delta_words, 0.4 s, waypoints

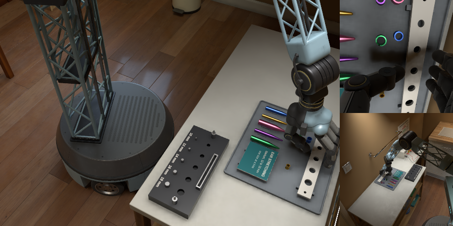R 395 843 608, 17 98 -8, 86 -19 -48, 44, tips 0 3 168, 30 70 178, 0 70 178, -30 70 178. Base. Camera 881, 0 75 66, 100 0 0

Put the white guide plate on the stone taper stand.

R left 1 down 9 near 8 tipaway 0 close 1t500500500i500500500m500500500r500500500 B500500500
